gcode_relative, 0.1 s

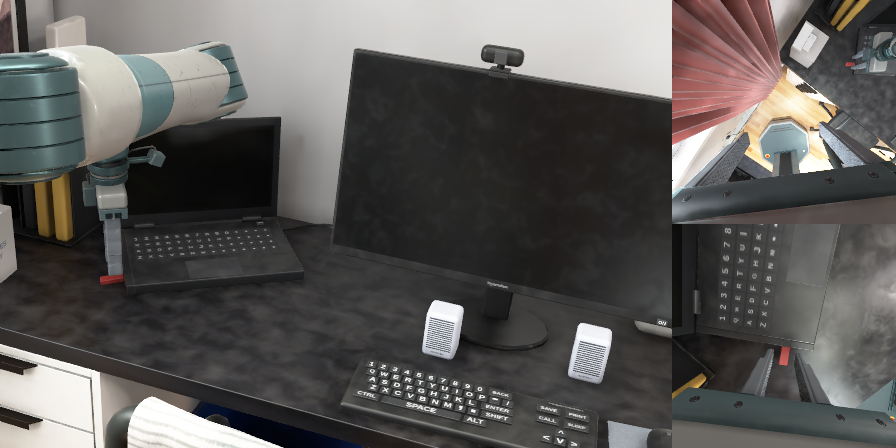R 676 -456 42, 2 -1 -100, -99 15 -2, 39. L 518 -72 460, 0 0 -100, 0 -100 0, 128. Camera -749 -136 851, 79 -43 -44, -44 -89 7

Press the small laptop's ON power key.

T1 G91 G1 X2.7 Y-14.6 Z10.0 A-2.4 B-1.6 C2.6 S38.8
